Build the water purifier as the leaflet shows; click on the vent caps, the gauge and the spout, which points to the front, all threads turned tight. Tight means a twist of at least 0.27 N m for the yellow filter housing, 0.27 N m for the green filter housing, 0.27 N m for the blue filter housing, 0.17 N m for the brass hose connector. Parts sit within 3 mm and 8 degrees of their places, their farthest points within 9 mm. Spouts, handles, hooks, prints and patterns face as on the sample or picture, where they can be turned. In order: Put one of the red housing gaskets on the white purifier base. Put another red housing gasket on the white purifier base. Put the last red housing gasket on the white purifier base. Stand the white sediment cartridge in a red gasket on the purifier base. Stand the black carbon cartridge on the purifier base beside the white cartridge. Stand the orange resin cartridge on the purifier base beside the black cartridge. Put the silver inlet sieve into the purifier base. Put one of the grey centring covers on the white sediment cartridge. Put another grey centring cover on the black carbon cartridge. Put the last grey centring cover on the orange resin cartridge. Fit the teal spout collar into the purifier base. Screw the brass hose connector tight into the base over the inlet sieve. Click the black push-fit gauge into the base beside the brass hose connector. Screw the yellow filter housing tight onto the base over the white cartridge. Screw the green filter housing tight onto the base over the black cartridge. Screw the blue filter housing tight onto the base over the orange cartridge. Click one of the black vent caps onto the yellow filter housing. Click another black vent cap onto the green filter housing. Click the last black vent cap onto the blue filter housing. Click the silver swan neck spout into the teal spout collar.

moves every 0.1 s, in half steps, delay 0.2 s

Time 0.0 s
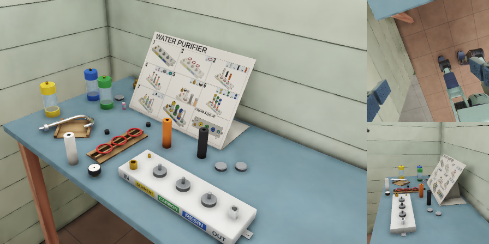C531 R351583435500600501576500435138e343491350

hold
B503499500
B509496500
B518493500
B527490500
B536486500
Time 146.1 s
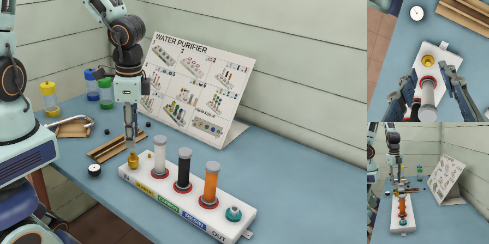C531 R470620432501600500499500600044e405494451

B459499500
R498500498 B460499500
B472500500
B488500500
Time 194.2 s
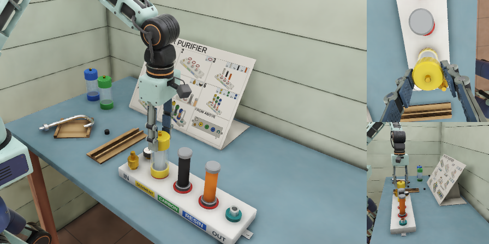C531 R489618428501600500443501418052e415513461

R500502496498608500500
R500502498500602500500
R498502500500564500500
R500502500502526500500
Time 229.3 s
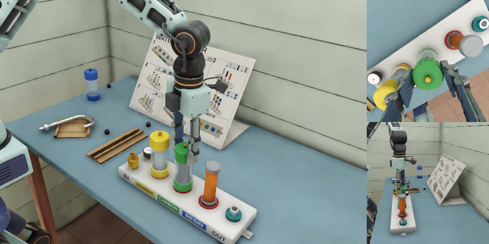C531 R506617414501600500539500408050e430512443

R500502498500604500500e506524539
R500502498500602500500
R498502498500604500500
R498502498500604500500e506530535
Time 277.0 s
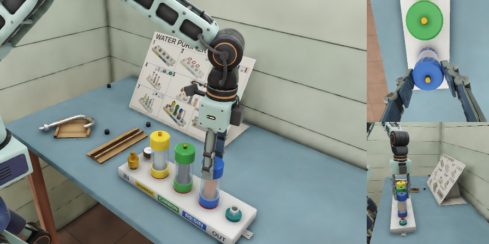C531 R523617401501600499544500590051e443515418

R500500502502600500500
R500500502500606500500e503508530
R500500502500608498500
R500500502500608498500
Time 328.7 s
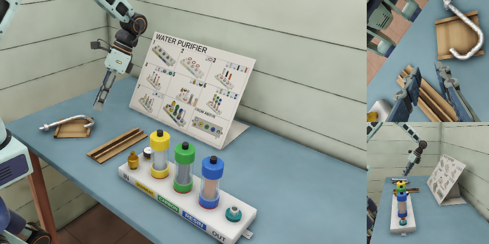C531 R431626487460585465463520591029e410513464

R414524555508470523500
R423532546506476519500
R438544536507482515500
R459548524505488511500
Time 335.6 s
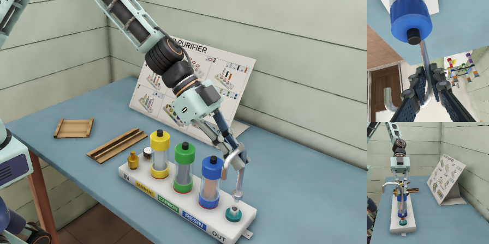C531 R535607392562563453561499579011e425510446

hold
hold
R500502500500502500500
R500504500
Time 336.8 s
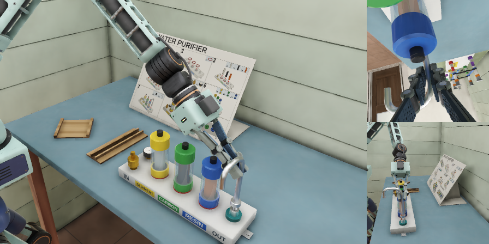C531 R534612392561563453562499579011e427513450

hold
R500504500
R500510500
R500518500
R500524500
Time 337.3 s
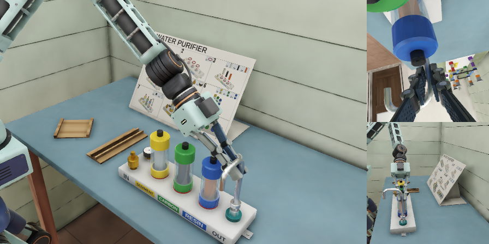C531 R535613392561563453562499579011e428515452

R500522500
R500524502
R500528502500500504500
R500528502
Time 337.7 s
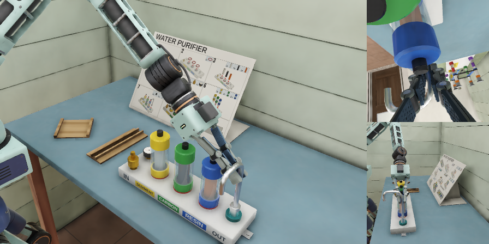C531 R534615392562562452562498579011e429520458

hold
hold
R500518502
R500506500
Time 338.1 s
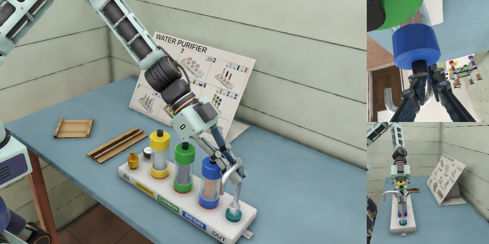C531 R534615392562561452562499578011e429521459

R500500500
R500496500
R500494500
hold
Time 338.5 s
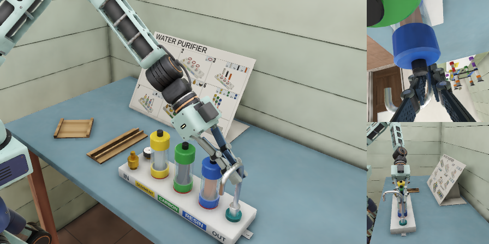C531 R535615392561563452562499578011e429517454

hold
R500498502
R500500502500500500518
hold
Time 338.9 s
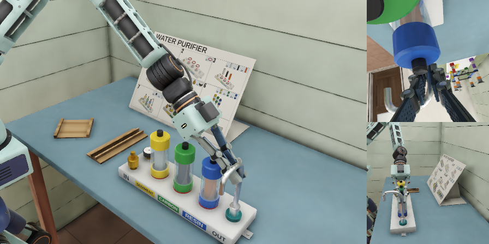C531 R535615392561564452562499578011e429516453

hold
hold
R498502500
R494496503
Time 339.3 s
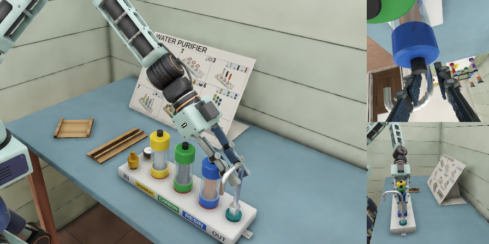C531 R535615392561564453562499578029e429516453

R487488509
R478472516
R471456523
R467434527
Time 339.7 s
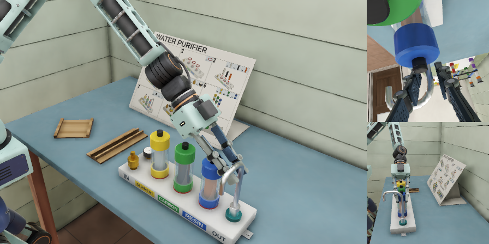C531 R533614393561564453562499579029e427515453

R469416523e434438443
R474414517500500500500e438446441
R480418514
R487422511
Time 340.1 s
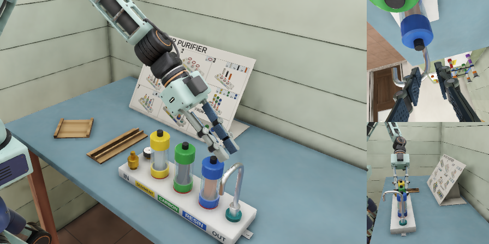C531 R526598399561563453562499579029e412500440

R489428511
R489440509
R491452507
R494466503
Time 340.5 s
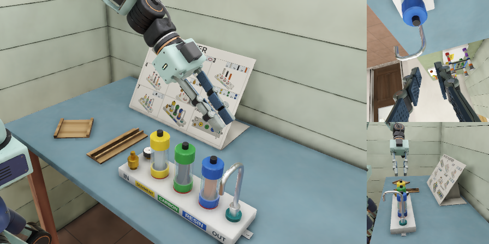C531 R523581402561563453562499579029e402494430

R498478504
R500490502
hold
R500500500
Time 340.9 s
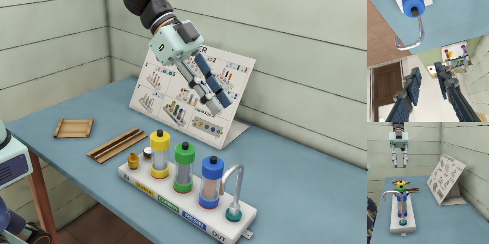C531 R521575402561564453562499579029e400493427

hold
hold
hold
hold
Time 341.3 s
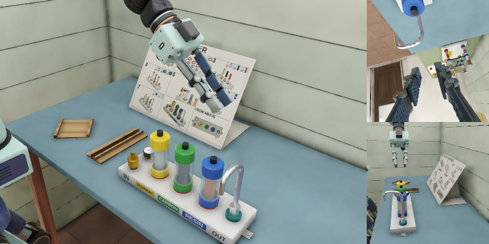C531 R521575402561563453562499578029e400493427

hold
hold
hold
hold
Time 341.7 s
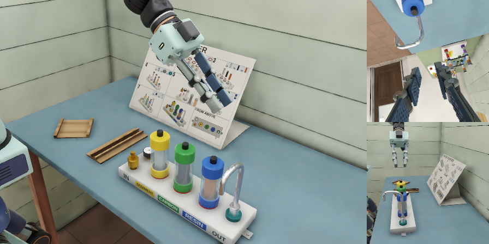C531 R521575402561563453562499578029e400493427

done
